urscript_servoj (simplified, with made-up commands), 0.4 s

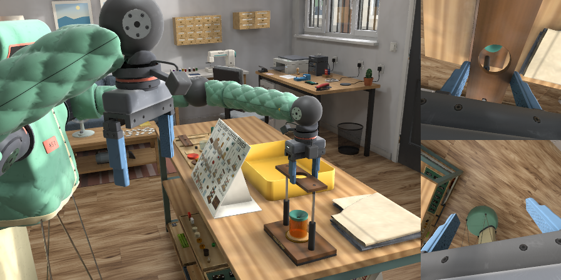R joints 147 81 -118 101 -76 116 -133, 587 -654 520, 0 0 -100, -43 -90 0, 110. L joints 94 5 -91 59 -87 91 -16, 949 -128 245, 0 1 -100, 94 34 0, 65. Torso joints 648. Base. Camera 707 -1216 742, -3 95 -32, 100 2 -5
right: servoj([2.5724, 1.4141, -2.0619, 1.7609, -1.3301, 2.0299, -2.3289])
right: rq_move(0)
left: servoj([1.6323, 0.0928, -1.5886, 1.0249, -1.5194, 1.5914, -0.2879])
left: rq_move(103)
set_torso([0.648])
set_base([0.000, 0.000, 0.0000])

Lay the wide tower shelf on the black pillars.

left: servoj([1.6131, 0.0922, -1.5975, 1.0252, -1.5307, 1.5722, -0.2871])
left: rq_move(126)
set_base([0.000, 0.000, -0.0003])
